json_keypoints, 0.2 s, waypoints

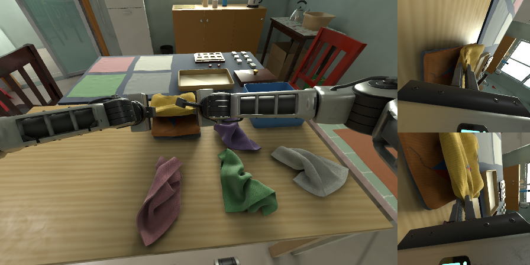R 594 -47 868, 76 22 -61, 62 1 78, 7. L 593 120 867, 78 -13 -62, 62 1 78, 7. Base. Head -6 46. Camera 120 -8 1233, 69 -7 -72, -10 -99 0
{"right": {"points": [502.9, -73.6, 941.1, 586.1, -47.5, 857.6, 602.9, -47.3, 878.8]}, "left": {"points": [499.5, 135.1, 941.3, 601.1, 120.0, 877.8, 584.4, 119.9, 856.8]}, "base": [0.0, 0.0, 0.000], "head": [-0.101, 0.798]}

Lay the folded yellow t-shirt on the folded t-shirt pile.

{"right": {"points": [491.5, -73.5, 928.9, 574.8, -47.3, 845.7, 590.2, -47.2, 864.8]}, "left": {"points": [487.1, 135.0, 930.1, 587.3, 119.5, 864.8, 572.0, 119.2, 846.0]}, "base": [-0.1, 0.0, 0.000]}
